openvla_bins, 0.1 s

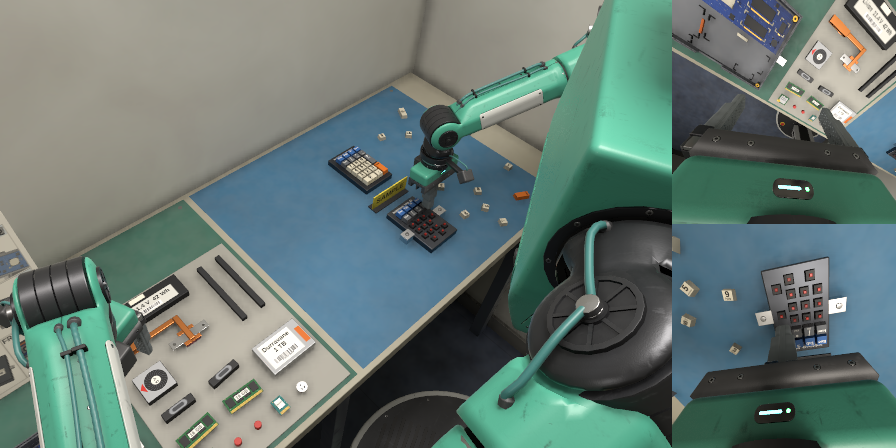R 212 -50 1234, 0 70 72, -73 49 -48, 0. L -289 210 703, -5 65 76, 39 -69 62, 110. Base. Camera 943, 6 -65 -76

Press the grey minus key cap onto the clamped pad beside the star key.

128 129 129 128 128 128 0 128 128 128 128 128 128 255 128 128 128
